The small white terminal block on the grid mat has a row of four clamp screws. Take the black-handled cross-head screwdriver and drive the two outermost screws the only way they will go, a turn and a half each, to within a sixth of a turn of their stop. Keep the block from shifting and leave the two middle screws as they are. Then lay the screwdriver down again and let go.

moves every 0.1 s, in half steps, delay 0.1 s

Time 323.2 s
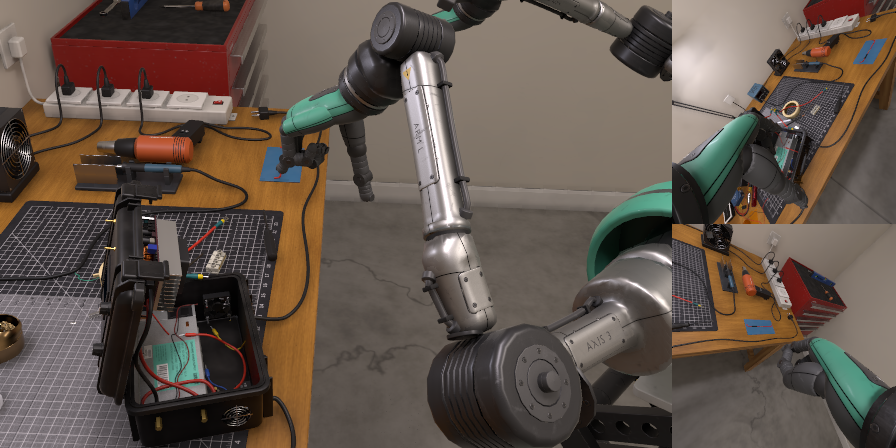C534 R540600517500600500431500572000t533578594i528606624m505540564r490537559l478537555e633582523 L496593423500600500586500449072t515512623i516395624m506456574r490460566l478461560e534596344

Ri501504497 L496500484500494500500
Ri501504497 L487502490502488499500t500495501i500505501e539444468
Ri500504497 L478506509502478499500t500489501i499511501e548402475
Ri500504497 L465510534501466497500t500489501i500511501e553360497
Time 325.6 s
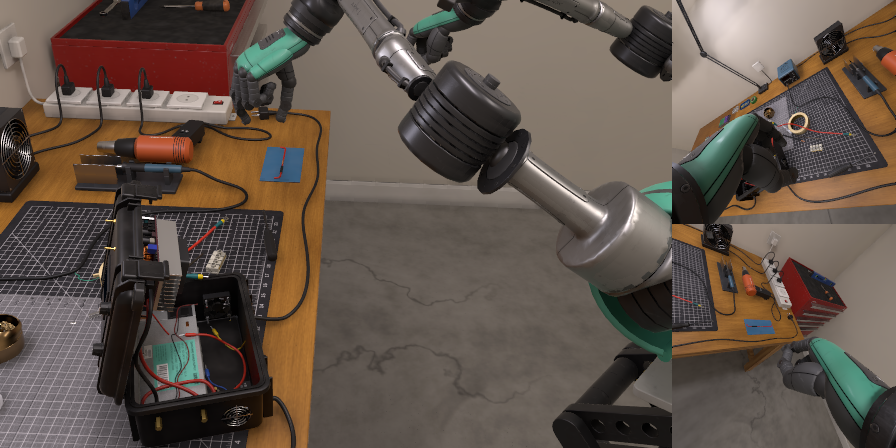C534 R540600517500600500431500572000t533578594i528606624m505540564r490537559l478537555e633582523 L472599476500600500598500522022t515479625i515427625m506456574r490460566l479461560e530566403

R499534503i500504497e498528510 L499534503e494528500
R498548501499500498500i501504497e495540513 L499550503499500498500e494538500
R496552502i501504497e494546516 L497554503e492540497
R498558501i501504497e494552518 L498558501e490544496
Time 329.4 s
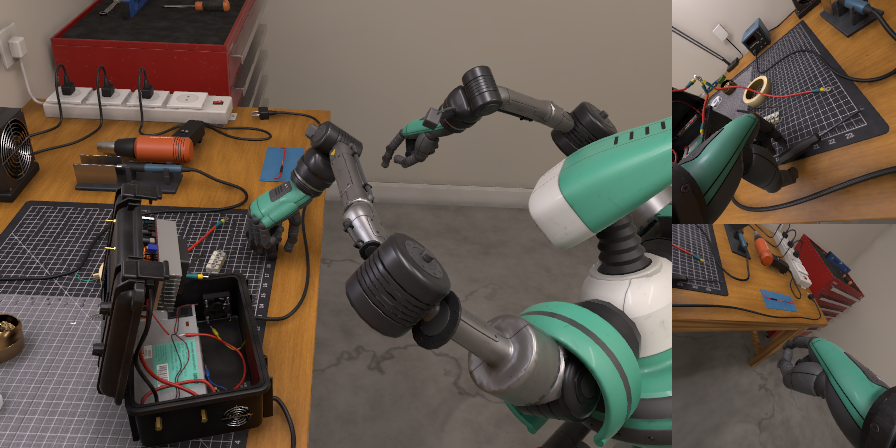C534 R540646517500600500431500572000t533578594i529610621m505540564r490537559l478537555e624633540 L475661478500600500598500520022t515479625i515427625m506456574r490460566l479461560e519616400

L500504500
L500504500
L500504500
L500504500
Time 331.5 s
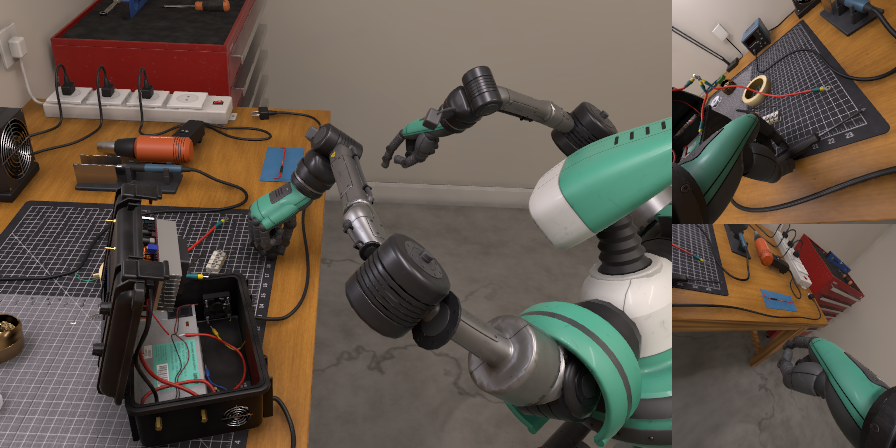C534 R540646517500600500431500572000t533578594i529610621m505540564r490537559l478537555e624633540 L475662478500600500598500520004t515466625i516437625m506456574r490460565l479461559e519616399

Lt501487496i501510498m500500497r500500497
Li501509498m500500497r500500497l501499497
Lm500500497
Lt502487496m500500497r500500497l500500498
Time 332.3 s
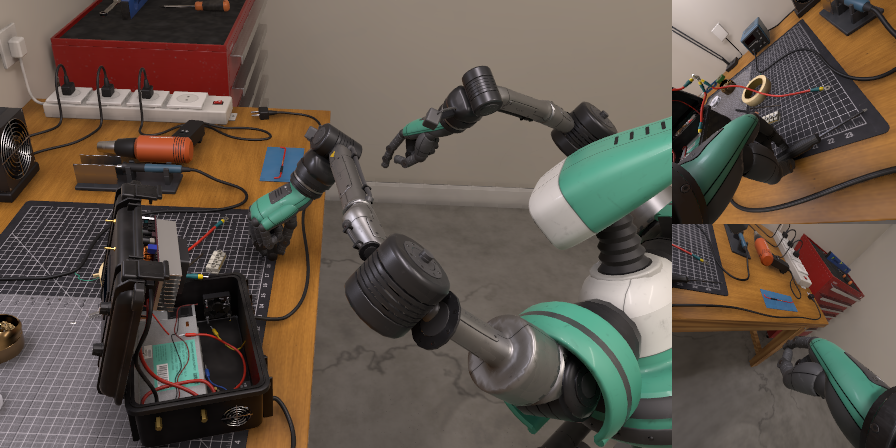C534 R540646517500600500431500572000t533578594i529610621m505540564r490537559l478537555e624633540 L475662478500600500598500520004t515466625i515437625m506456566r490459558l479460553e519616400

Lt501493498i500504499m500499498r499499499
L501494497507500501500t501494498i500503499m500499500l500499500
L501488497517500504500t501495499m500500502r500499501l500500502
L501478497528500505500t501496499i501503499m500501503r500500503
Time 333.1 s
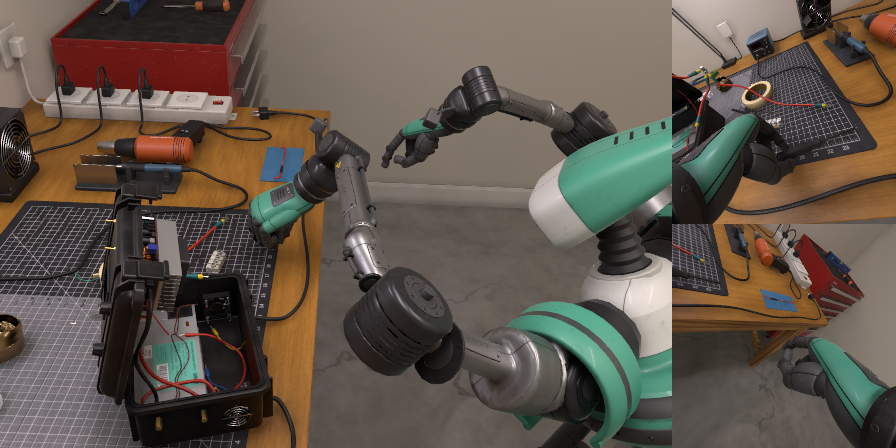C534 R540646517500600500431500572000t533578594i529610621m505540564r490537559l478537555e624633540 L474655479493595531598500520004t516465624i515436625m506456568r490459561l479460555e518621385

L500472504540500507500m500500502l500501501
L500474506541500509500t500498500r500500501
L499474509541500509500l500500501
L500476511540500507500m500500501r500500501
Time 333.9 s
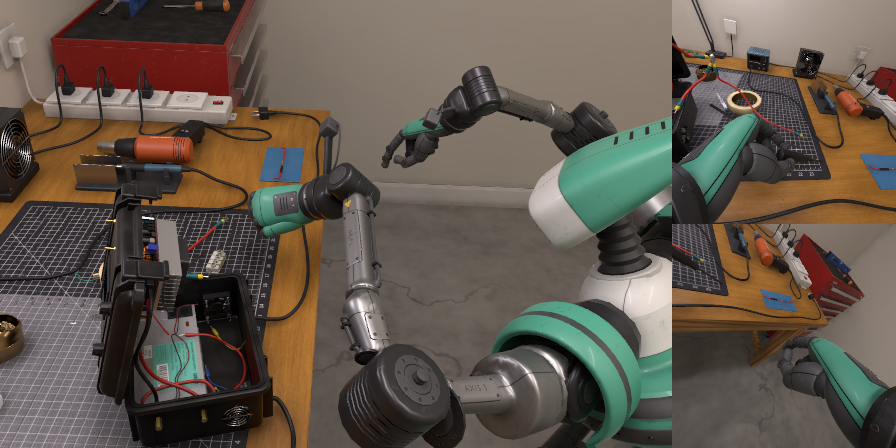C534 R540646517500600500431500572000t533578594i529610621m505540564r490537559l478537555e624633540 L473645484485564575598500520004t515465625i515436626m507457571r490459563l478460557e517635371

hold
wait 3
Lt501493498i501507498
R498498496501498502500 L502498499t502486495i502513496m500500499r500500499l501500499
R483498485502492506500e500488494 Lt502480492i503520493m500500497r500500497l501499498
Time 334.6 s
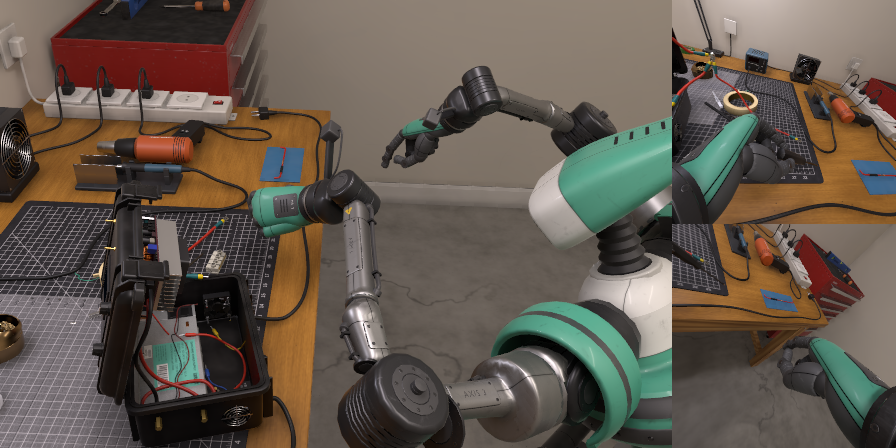C534 R540646517500600500431500572000t533578594i529610621m505540564r490537559l478537555e624633540 L473644485485562577598500520003t515465624i515436625m507457571r490459563l478460557e517636371

R463498474505484511500e496486491 L502494499498500501500t502480492
R445500462506476515500e486490487 L497478497493500499500i503520493m500500497r500500497l500499498
R436498456508470518500 L493454494487498499500m500500497r500500497l500500498
R432500453507468521500 L491436493480496498500m500500497l500500498
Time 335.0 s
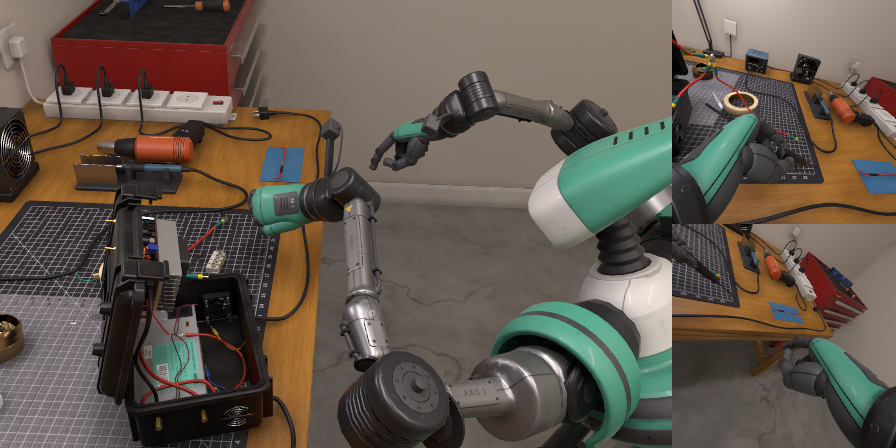C534 R531646512492600503422492563000t533578594i529610621m505540564r490537559l478537555e621631537 L473641485485564575598500520001t516463624i515437625m507456567r490459560l479459554e517632372

R430502452507468521500 L489426494474496496500
R427502451508468523500 L485428489470496495500m500499498r500499498l500499498
R424504449509468522500 L481436482471494497500
R423506446509466522500 L478452474471494497500
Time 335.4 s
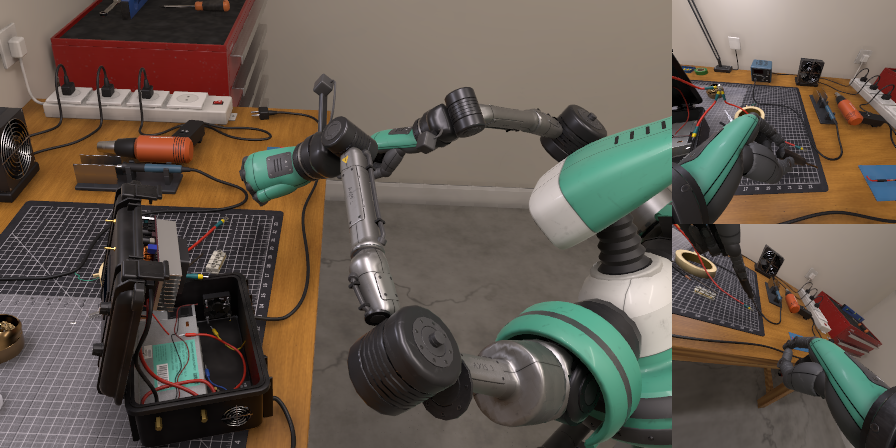C534 R516646502477597505413477543000t533578594i529610621m505540564r490537559l478537555e615634534 L470628482485577561597502522001t516463624i515437625m507456564r490458557l478459552e521620380

R420510445509466522500 L477464471472494496500m500499499r499499499
R416514444508466523500 L476476469472496496500
R414516445508468523500 L476480469473496498500
R412522446507470521500 L474484470473496498500
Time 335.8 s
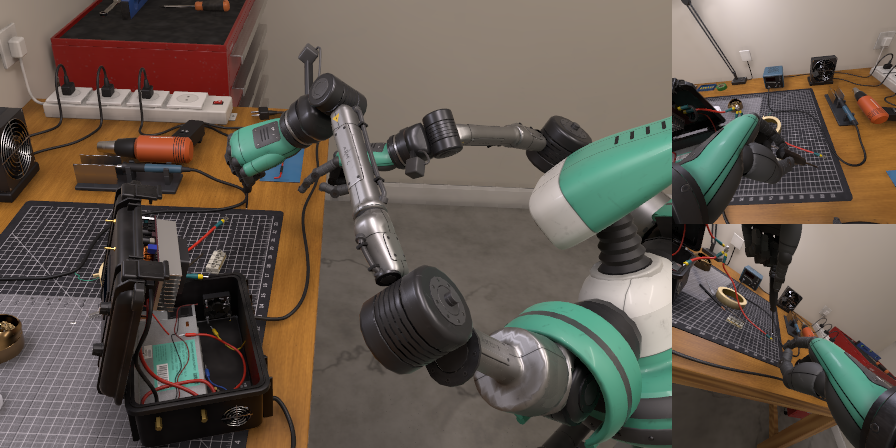C534 R498648491462593503409463520000t533578594i529610621m505540564r490537559l478537555e606639528 L465622476485588545597504525002t516463624i515437625m507455563r490458556l478458551e523614386

R412526446506470519500e461510458 L475484472475494498500
R413532454505474517500e465492452 L473486472475494498500e501488532
R417534463506480515500e466488445 L473488472475496498500
R427542477505488511500e465504448 L475496476472496496500
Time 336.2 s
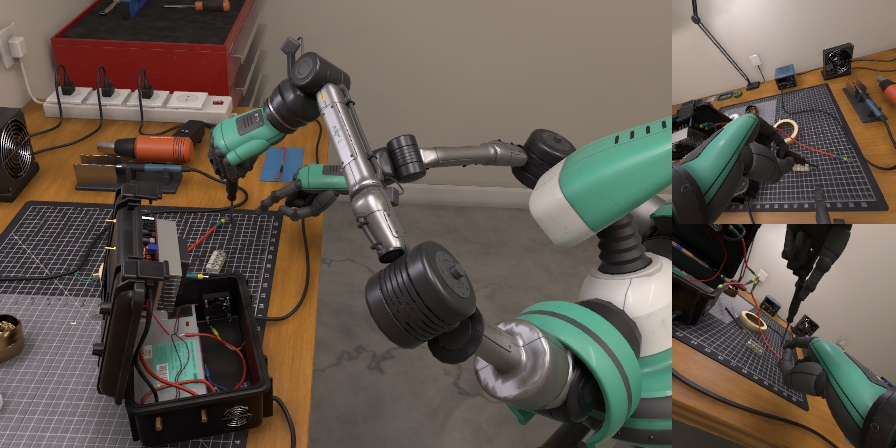C534 R480654480452588499412452501000t533578594i529610621m505540564r490537559l478537555e598639518 L460619469485595527596507528002t516463624i515437625m507455563r490458556l478458551e524611393

R439542489500494506500 L474500480472494496500
R455536497 L479508487475494498500
R467528499 L483512492478496499500
R482516499501500502500 L487516495482498499500
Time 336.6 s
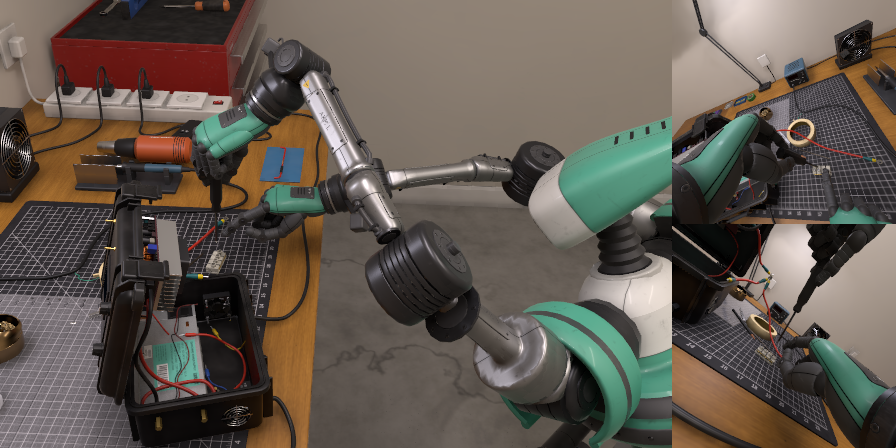C534 R469662478449586498414449497000t533578594i529610621m505540564r490537559l478537555e593643510 L455620465488599509595509530002t516463624i515437625m507455563r490458556l478458551e524610400

L492516497487498499500
hold
L500502500496500500500
L500498500
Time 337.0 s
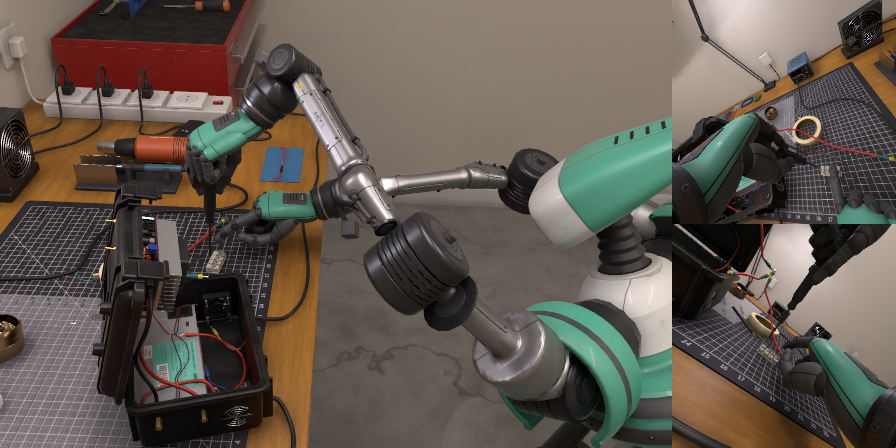C534 R467663478448586498414448496000t533578594i529610621m505540564r490537559l478537555e592644510 L454623464488599501595511530002t516463624i515437625m507455563r490458556l478458551e524610402

L500500500500500500500
hold
hold
hold
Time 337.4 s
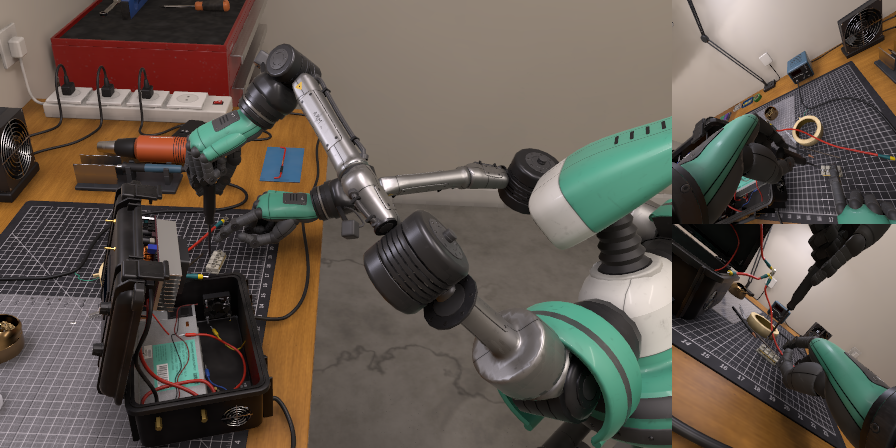C534 R467663478448586498414448496000t533578594i529610621m505540564r490537559l478537555e592644510 L454623464488599500595511530002t516463624i515437625m507455563r490458556l478458551e524610403

hold
R501508502 L503498501
R502518504 L503500501
R502520504 L502502504499500498500
R501516502 L502504504
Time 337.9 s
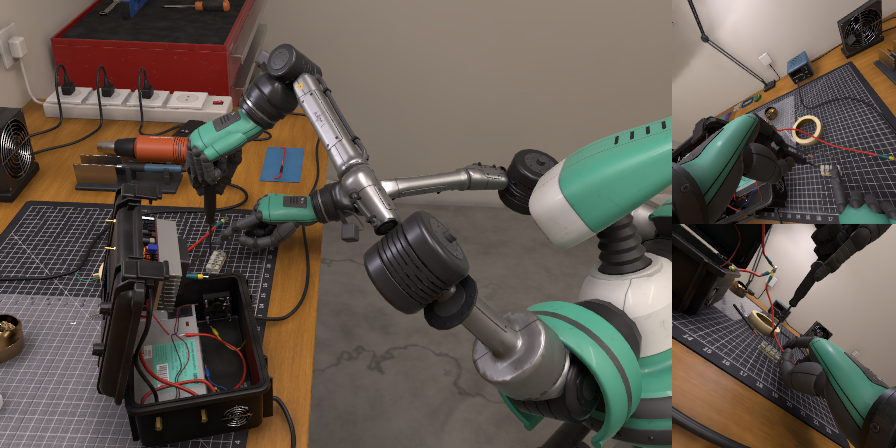C534 R467666479448586498414448497000t533578594i529610621m505540564r490537559l478537555e592645511 L454623464489599500595511530002t516463624i515437625m507455563r490458556l478458551e524610403

R502514499
R502512499 L503502501501500497500
hold
hold
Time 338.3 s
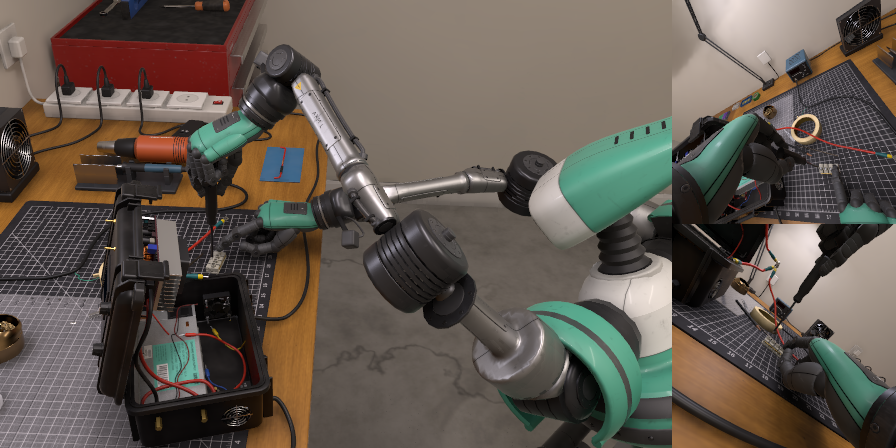C534 R467668479448586498414448496000t533578594i529610621m505540564r490537559l478537555e592646511 L454624465490600501595509530002t516463624i515437625m507455563r490458556l478458551e524610403

R502500499
hold
hold
Ri500499500
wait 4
L502498499
Ri500499501
Ri500498501
hold
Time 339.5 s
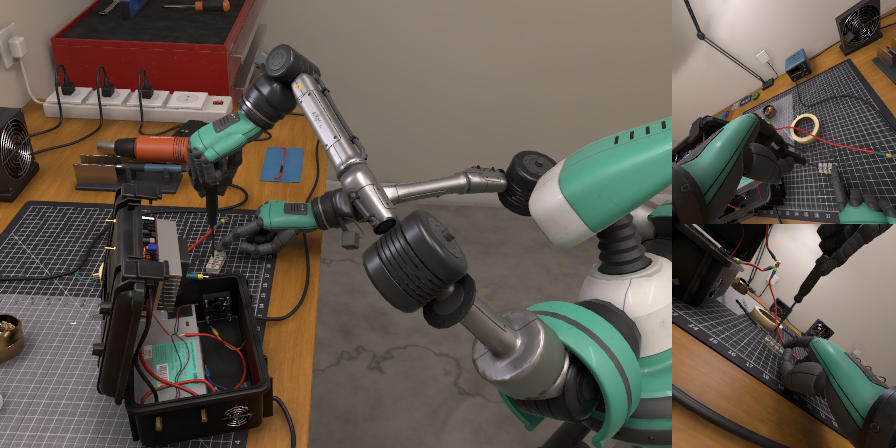C534 R467669479448586498414448497000t533578594i529610621m505540564r490537559l478537555e592646511 L454624465490600501595509530002t516463624i515437625m507455563r490458556l478458551e524610403

hold
R501502502 L502502499
R503504501 L500504500
R503506501 L499504498
R502506499
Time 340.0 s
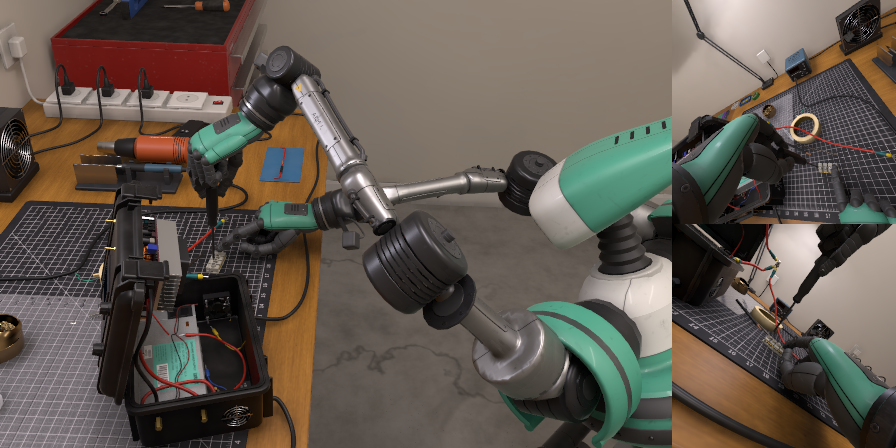C534 R468669479448585498415448496000t533578594i529611621m505540564r490537559l478537555e593646512 L454625465490600501595509530002t516463624i515437625m507455563r490458556l478458551e524610403

hold
Ri499496501
hold
Ri499495502
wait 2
Ri499494502 L500502500
Ri499493502 L500506500
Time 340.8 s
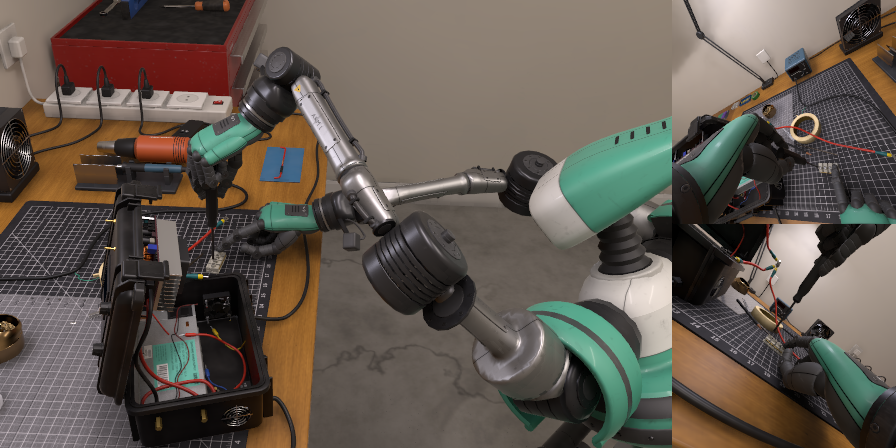C534 R468669479448585498415448496000t533578594i529612621m505540564r490537559l478537555e593646512 L454625464490600501595509530002t516463624i515437625m507455563r490458556l478458551e524610403

L500510500
L500508500
L500506500
Ri499493503 L500504500
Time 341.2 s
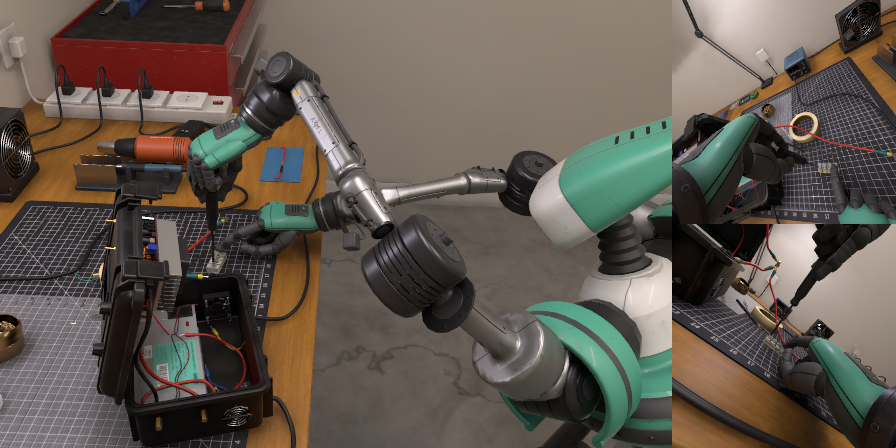C534 R468669479448585498415448497000t533578594i529611621m505540564r490537559l478537555e593646512 L454627465490600501595509530002t516463624i515437625m507455563r490458556l478458551e523611402

L500504500498510501500
L500506500496528502500
L500506500496542502500
L499504498496548502500
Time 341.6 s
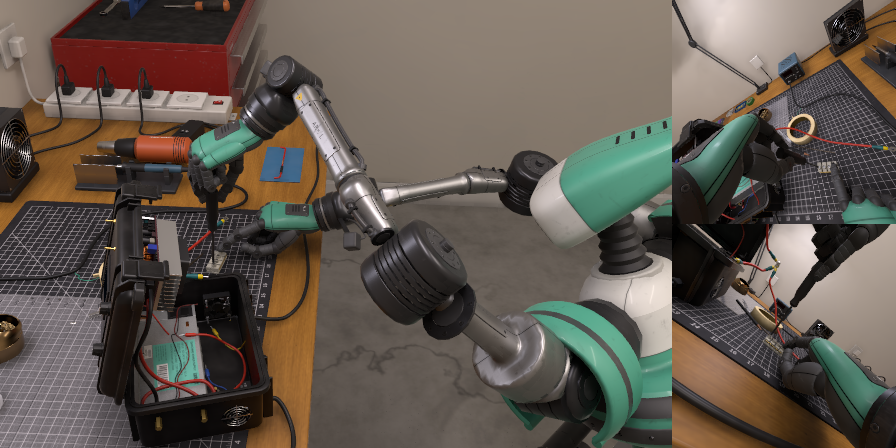C534 R468669479448585498415448496000t533578594i529610621m505540564r490537559l478537555e593646512 L454627465489599500598511514002t516463624i515437625m507455563r490458556l478458551e522612397

L498504501496540502500
L498504501498522501500
R501504502
hold
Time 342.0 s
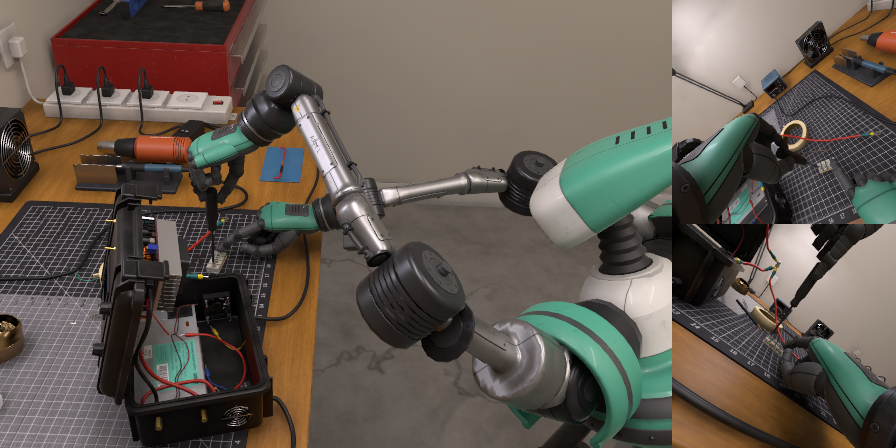C534 R468669479448585498415448497000t533578594i529610621m505540564r490537559l478537555e593646512 L454627464488599501599512496002t516463624i515437625m507455563r490458556l478458551e521614393

Ri499493502
Ri499492502
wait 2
L500504500500508500500
L500506500496542502500
L500506500493580503500
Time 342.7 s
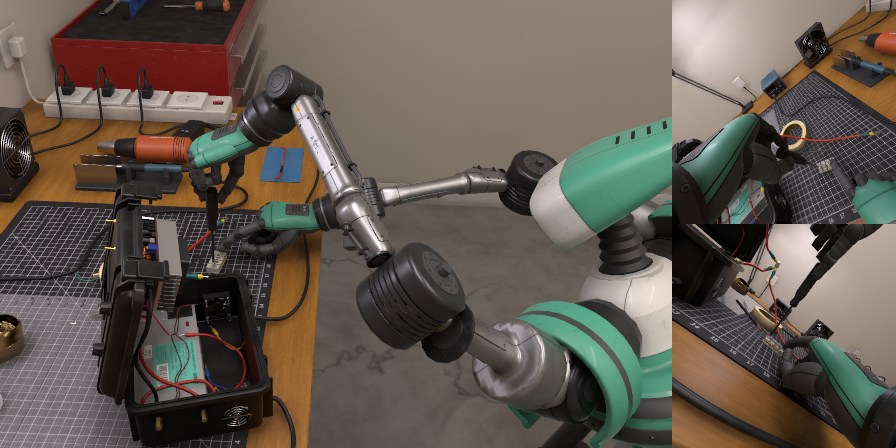C534 R468669479448585498415448497000t533578594i529610621m505540564r490537559l478537555e593646512 L454627465488599501599512491002t516463624i515437625m507455563r490458556l478458551e521615390

L499504498491602504500t501482493
Ri500493503 L497504499491608504500
L498504501491610504500
L498504501493610503500
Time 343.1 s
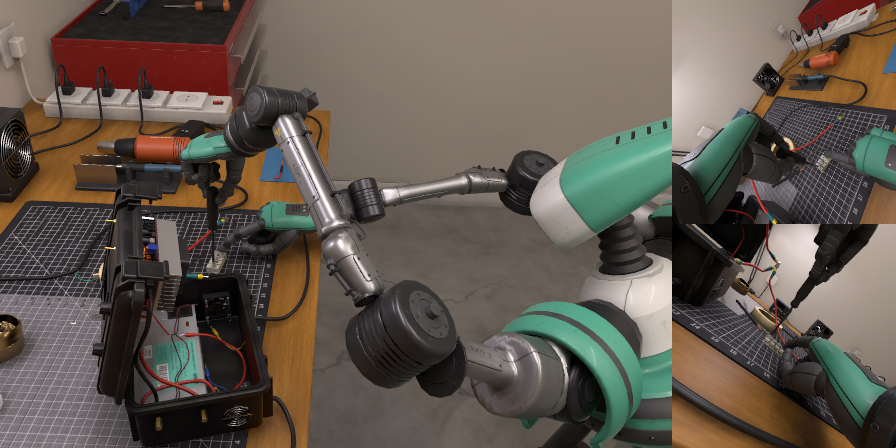C534 R468669479448585498415448497000t533578594i529610621m505540564r490537559l478537555e593646512 L454627465486599503570512429002t515463624i515437625m507455563r490458556l478458551e517623384

L497504499493608503500
L497504497493602505500
Ri499493502 L498506501497568503500
hold
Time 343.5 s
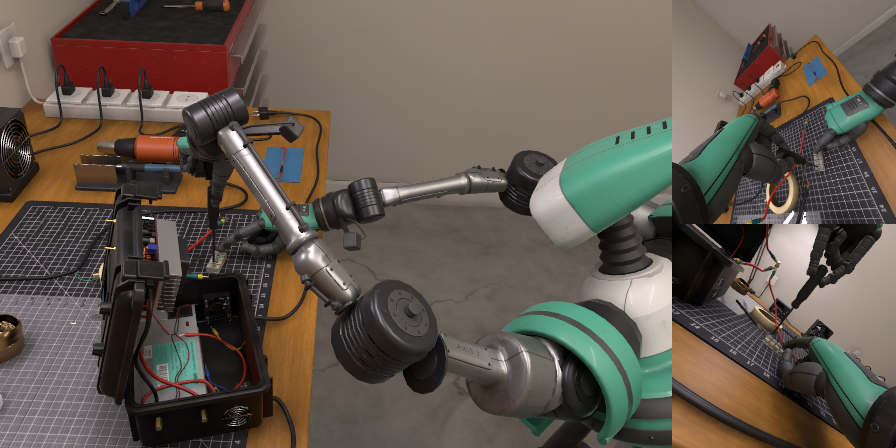C534 R468669479448585498415448497000t533578594i529610622m505540564r490537559l478537555e593646512 L454627464486599507506508401002t515463624i515437625m507455563r490458556l478458551e514625393

Ri498492502
R500506500 L497504499
hold
Ri499493502
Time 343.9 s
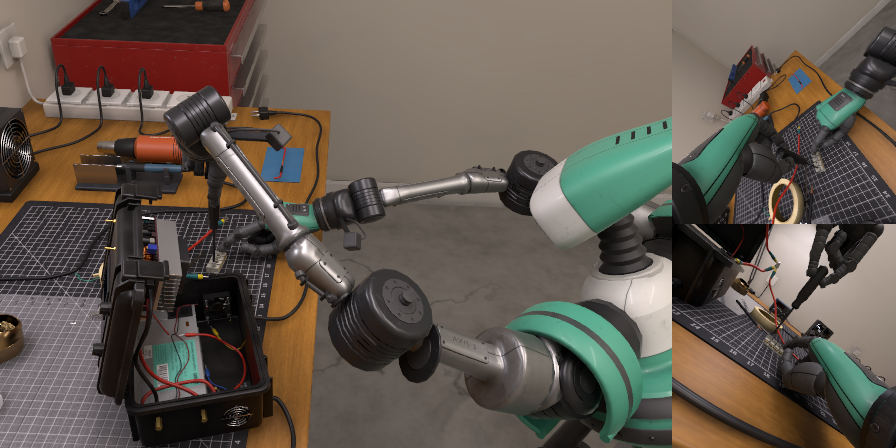C534 R468669479448585498415447497000t533578594i528609621m505540564r490537559l478537555e593646512 L454627465487599508501508400002t515463624i515437625m507455563r490458556l478458551e514625394

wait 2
L498494501500488500500
R498506501i500493503 L500484500502470499500
L500484500506440498500
Ri499493503 L502492499507416497500
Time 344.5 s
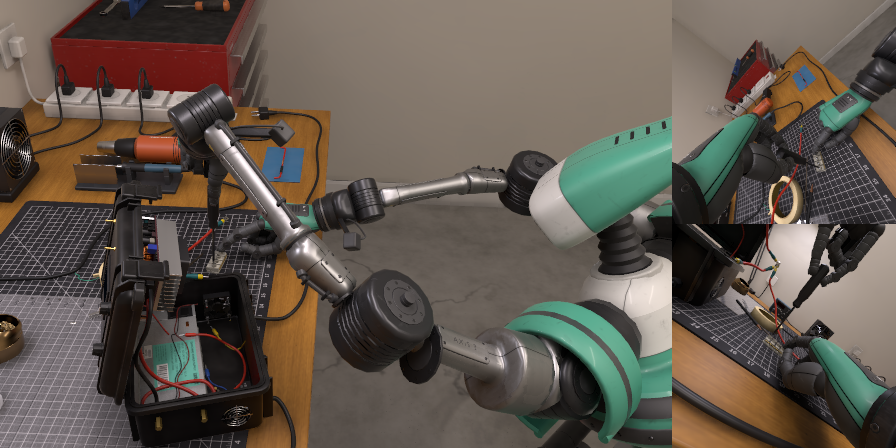C534 R467669479448585498415448496000t533578594i529610621m505540564r490537559l478537555e593646512 L454626464487599507515509402002t515463624i515437625m507455563r490458556l478458551e515624390

L501498502507406497500
R500506500 L501500502509402496500
L499500503508402494500
L498500501509402496500
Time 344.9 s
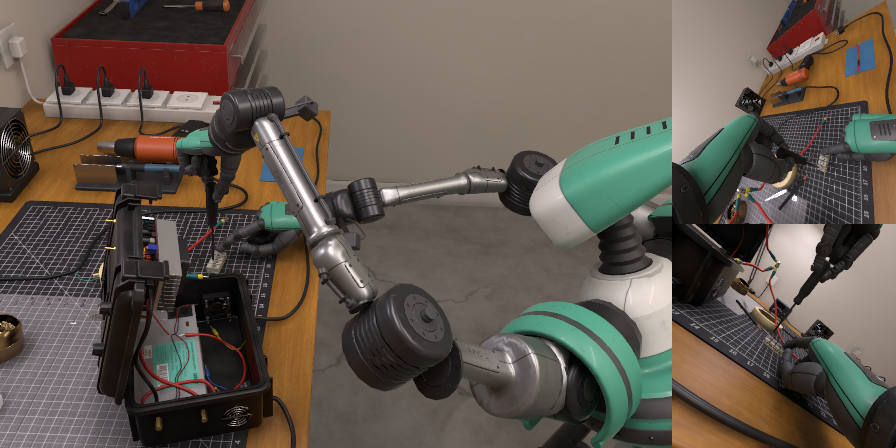C534 R468669479448585498415448496000t533578594i529610622m505540564r490537559l478537555e593646512 L454625464486599504573513432002t515463624i515437625m507455563r490458556l478458551e519620384

L498500501507402497500
Ri499494502 L498500501507400497500
L499498503507400495500e516462580
L499498503507408495500e504482587
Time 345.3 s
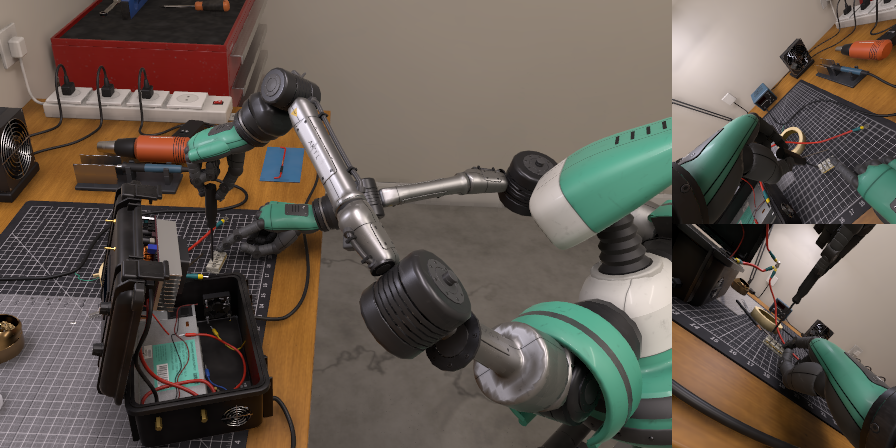C534 R468669479448585498415448496000t533578594i529610622m505540564r490537559l478537555e593646512 L454625464487599501599513495002t515463624i515437625m507455563r490458556l478458551e524611395

L499500503506440498500
hold
hold
Ri499493502 L502500499499500498500
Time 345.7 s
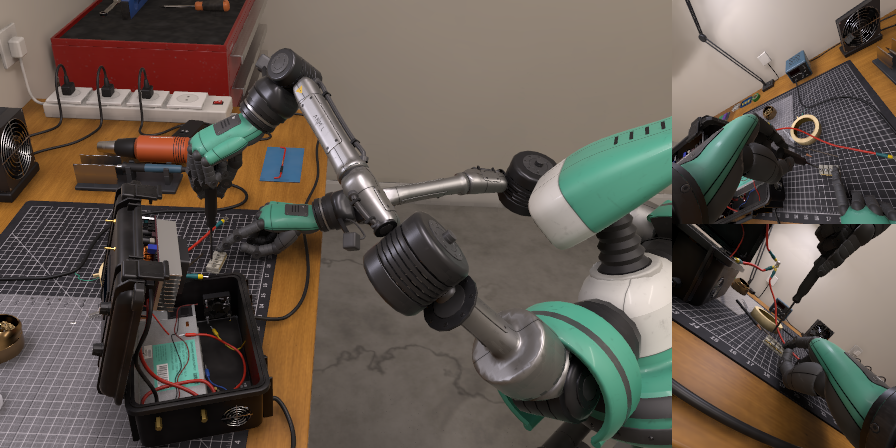C534 R468669479448585498415447496000t533578594i529610621m505540564r490537559l478537555e593646512 L454625464489599500595511530002t515463624i515437625m507455563r490458556l478458551e524610402

hold
hold
hold
hold
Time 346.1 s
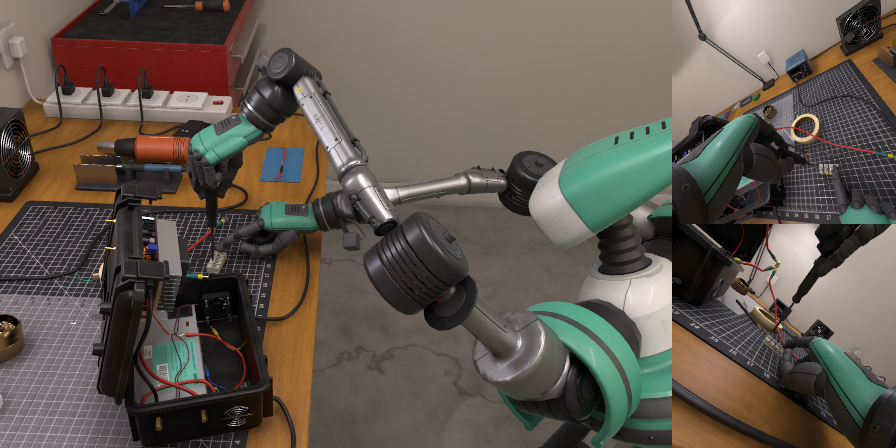C534 R468669479448585498415448496000t533578594i529610621m505540564r490537559l478537555e593646512 L454625464489599500595510530002t515463624i515437625m507455563r490458556l478458551e524610403

hold
hold
L497502499
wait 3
L501500502
L503500503
L503502503
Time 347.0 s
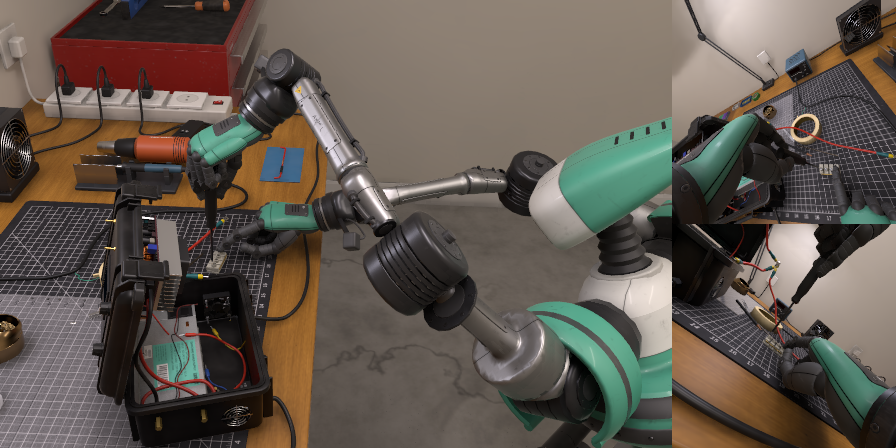C534 R468669479448585498415448496000t533578594i529610621m505540564r490537559l478537555e592646512 L454625464489599500595510530002t515463624i515437625m507455563r490458556l478458551e524610403

L503506501
L500510500
L498512501
hold
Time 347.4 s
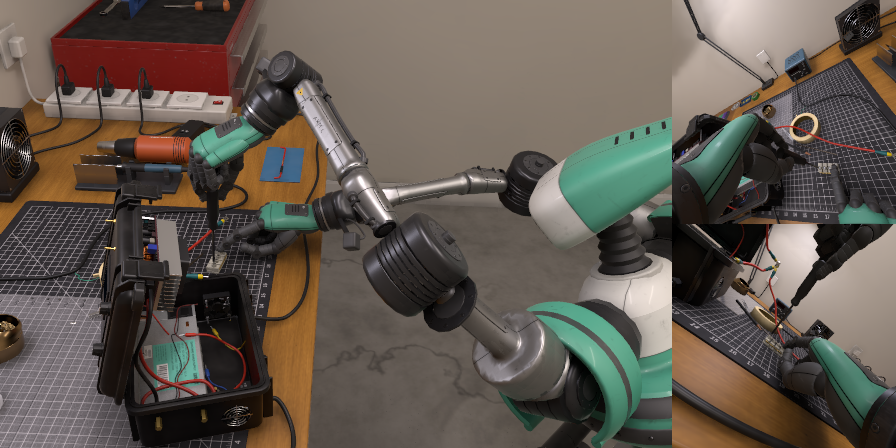C534 R467669479448585498415448496000t533578594i529610621m505540564r490537559l478537555e592646512 L454627465489599500595510529002t515463624i515437625m507455563r490458556l478458551e523611402

L500504500
hold
hold
hold
L498504501497522499500
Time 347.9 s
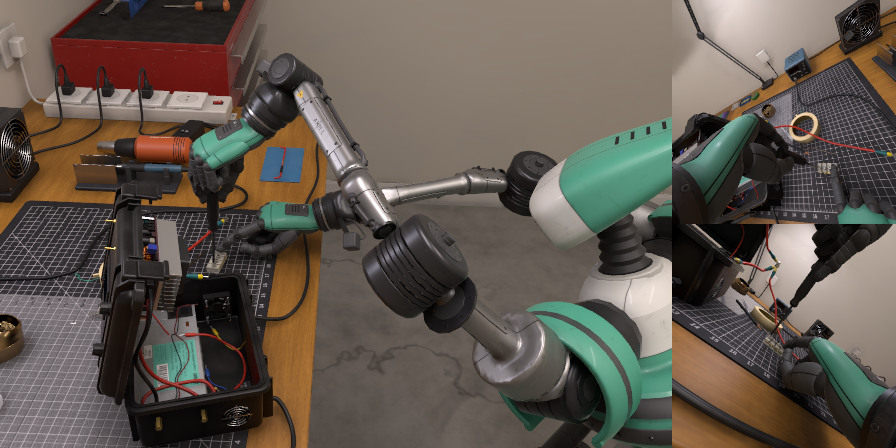C534 R468669479448585498415448497000t533578594i529610621m505540564r490537559l478537555e592646512 L454627465489599500595510530002t515463624i515437625m507455563r490458556l478458551e523611402

L500506500494560500500
R499506498 L500506500493592503500
L499504498493604503500
L500504500493608503500
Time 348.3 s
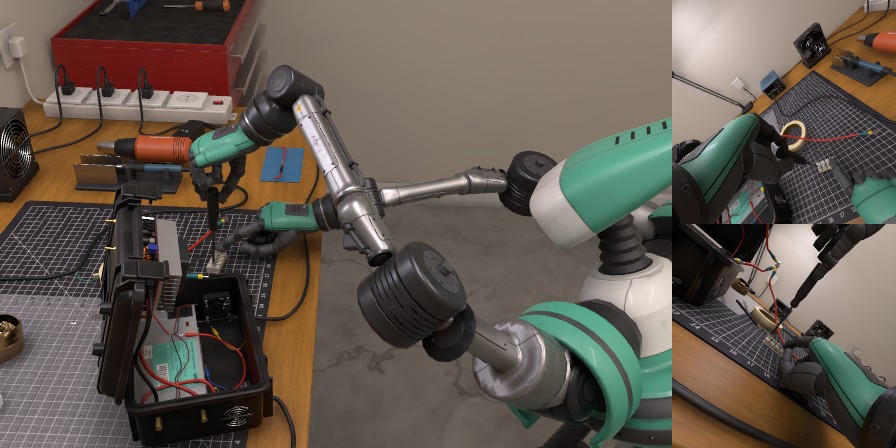C534 R468669478448585498415448497000t533578594i528610621m505540564r490537559l478537555e592646512 L454627465488599501596512477002t515463624i515437625m507455563r490458556l478458551e521616389

L500504500493608503500t503482493
L500504500493606503500
L497506499493606503500
L497504499493606503500
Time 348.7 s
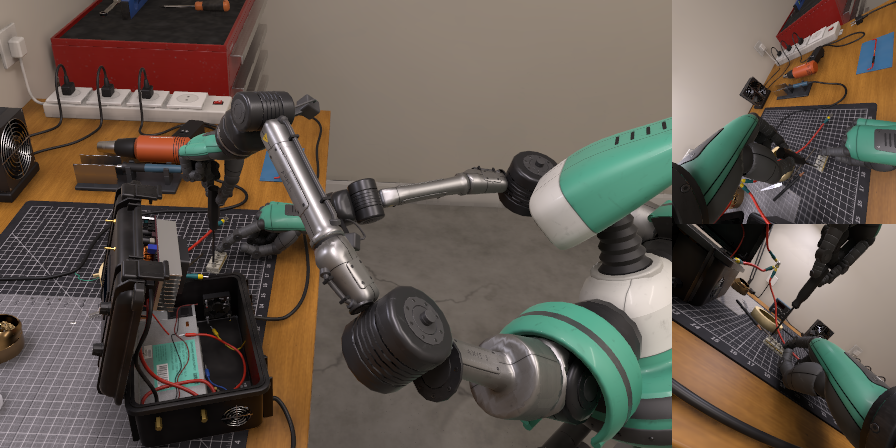C534 R468669478448585498415447497000t533578594i529610621m505540564r490537559l478537555e592646512 L455627465487599504555511417002t516463624i515437625m507455563r490458556l478458551e517624384

L496504500493606503500
L496504502494584502500
L498506501496546502500
hold
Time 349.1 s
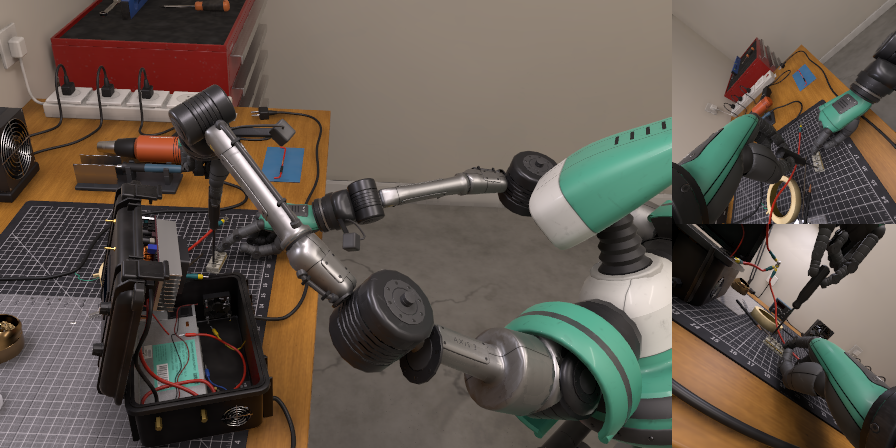C534 R468669478448585498415447497000t533578594i529610621m505540564r490537559l478537555e592646512 L454627465488599507503507400002t516463624i515437625m507455563r490458556l478458551e514624395

hold
hold
hold
L500492500502488499500
L500484500504470498500
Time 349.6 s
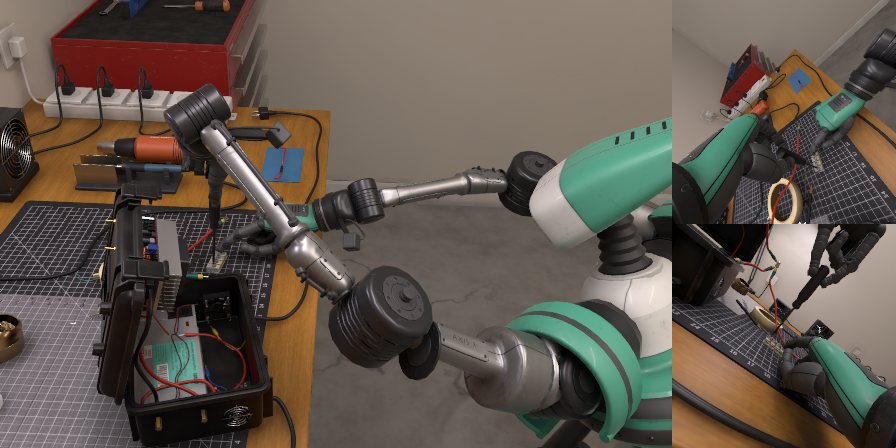C534 R468669478448585498415448497000t533578594i529610621m505540564r490537559l478537555e592646512 L454627465488599507502507400002t516463624i515437625m507455563r490458556l478458551e514624394

R500504500 L500484500506440498500
L500494500506418498500
L501498502507406497500
L499500503509402496500
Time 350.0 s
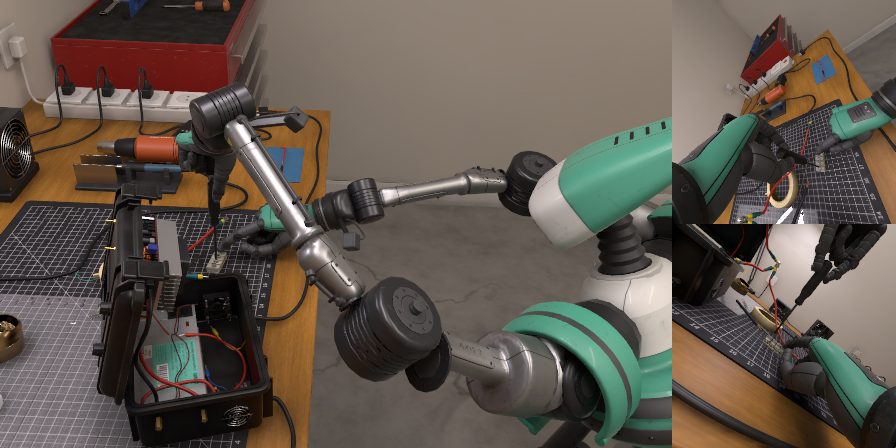C534 R467669478448585498415447497000t533578594i529610621m505540564r490537559l478537555e592646512 L454625464487599505545510411002t516463624i515437625m507455563r490458556l478458551e517622385

Ri500493502 L499500503509400496500
L499500503507402497500
L499498503507402497500t501482493i504521492
L498498501509402496500
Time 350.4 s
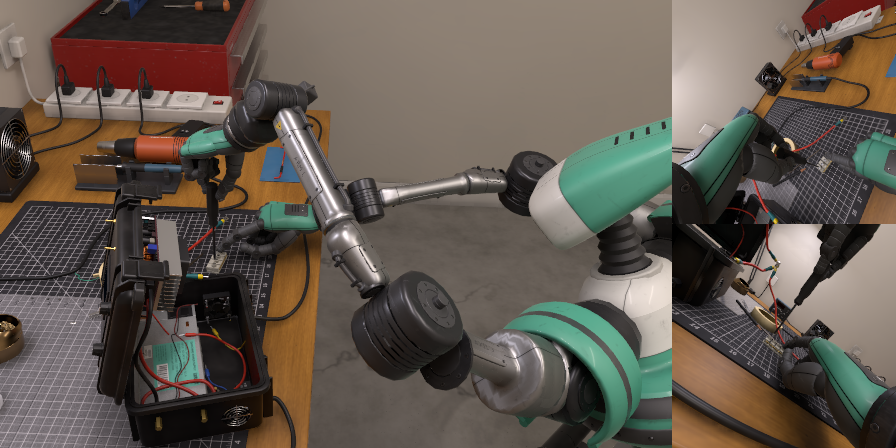C534 R467669479448585498415448497000t533578594i529609621m505540564r490537559l478537555e592646512 L454625465487599502591513461002t516463624i515437625m507455563r490458556l478458551e522615388

Ri499494502 L498498501509400496500e513466577
L498498501507408497500e504482585
L499500503503440497500
hold
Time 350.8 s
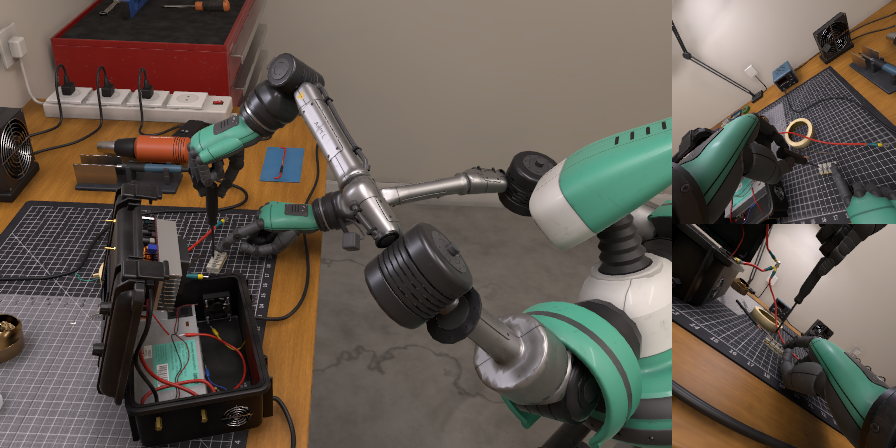C534 R467669478448585498415448497000t533578594i529610621m505540564r490537559l478537555e592646512 L454624465489599501596511525002t516463624i516437625m507455563r490458556l478458551e524610402

hold
L502500499500500500500
hold
hold
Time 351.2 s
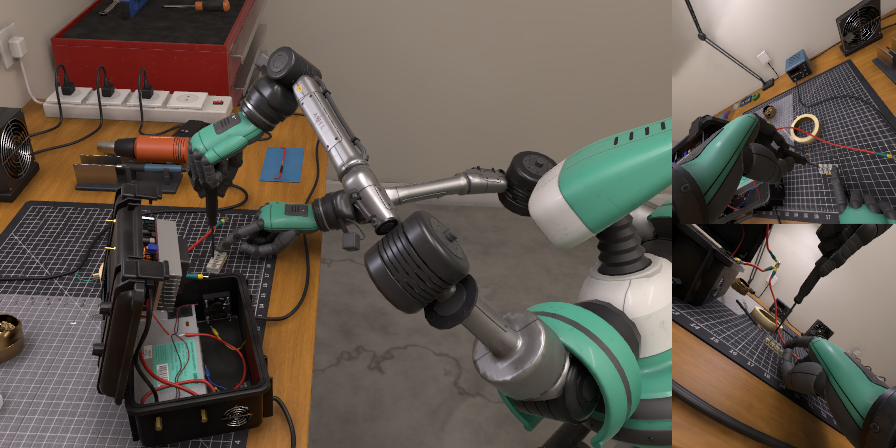C534 R467669478448585498415448497000t533578594i529610621m505540564r490537559l478537555e592646512 L454625465489599501595510530002t516463624i516437625m507455563r490458556l478458551e524610403

hold
Ri499494503 L499502498
L499506498
L501508497
Ri500495502 L500508500
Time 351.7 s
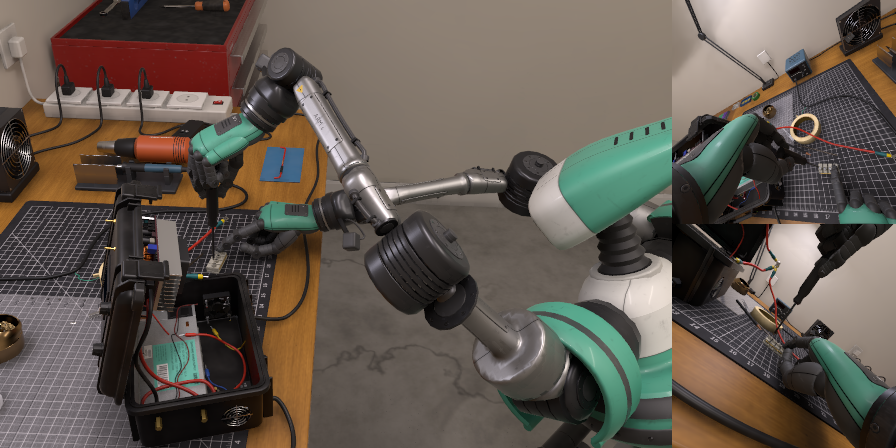C534 R468669478448585498415448497000t533578594i529610622m505540564r490537559l478537555e592646512 L454625465489599501595510530002t516463624i516437625m507455563r490458556l478458551e524610402

Ri499493502 L500510500
L498512501
Lt503482493
Ri500495502
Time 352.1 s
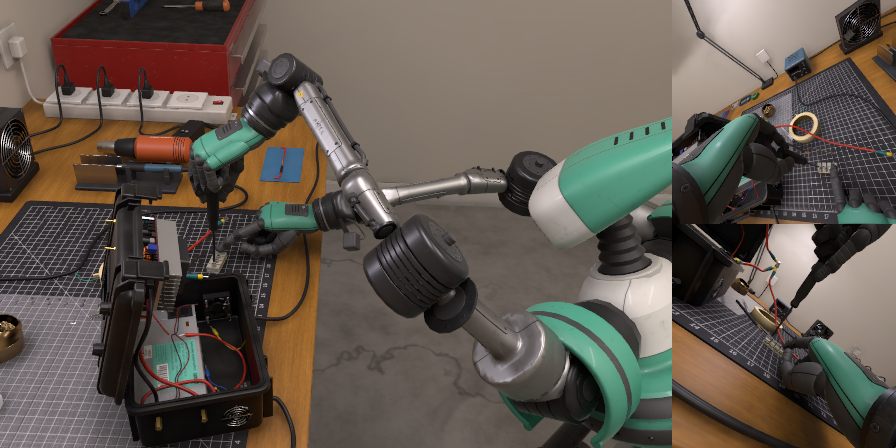C534 R468669478447585498415447497000t533578594i529609622m505540564r490537559l478537555e592646512 L454627465489599501595510530002t515463624i516437625m507455563r490458556l478458551e524611402

hold
hold
Ri500494501
hold
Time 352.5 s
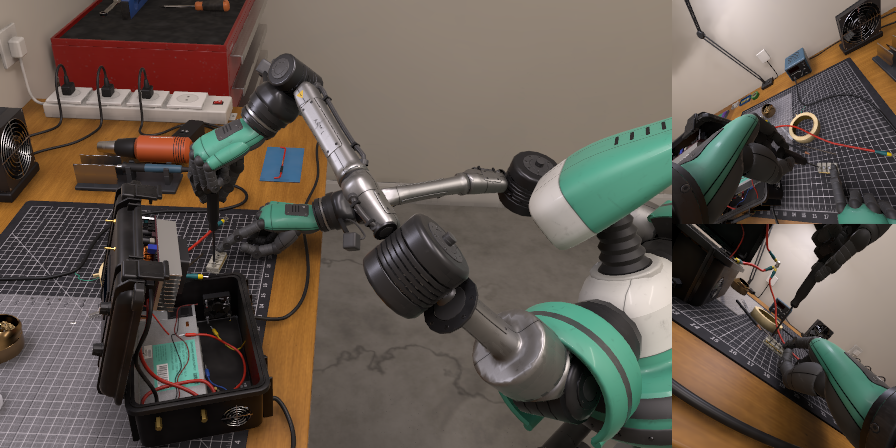C534 R468669479448585498415448497000t533578594i529610622m505540564r490537559l478537555e592646512 L454627465489599501595510530002t516463624i516437625m507455563r490458556l478458551e524611402

hold
Ri499495502 L500506500498522501500
Ri499494502 L500506500494562502500
Ri499494502 L501506497493592503500
